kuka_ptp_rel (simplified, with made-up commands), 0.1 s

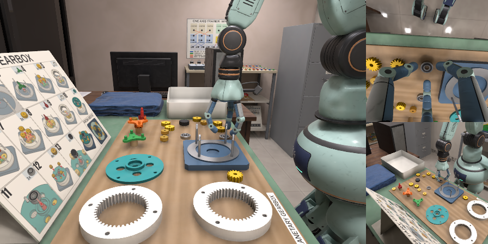R joints -5 11 140 -1 21 -70, 287 28 45, 0 1 -100, 24 97 0, 44, tips 0 -30 147, 26 14 146, -26 15 146. Torso joints 270. Base. Camera 286 726 288, 18 -93 -31, -98 -19 1

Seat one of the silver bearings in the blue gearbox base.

PTP_REL {A1 0.06, A2 0.36, A3 0.09, A4 0.00, A5 -0.44, A6 -0.05}
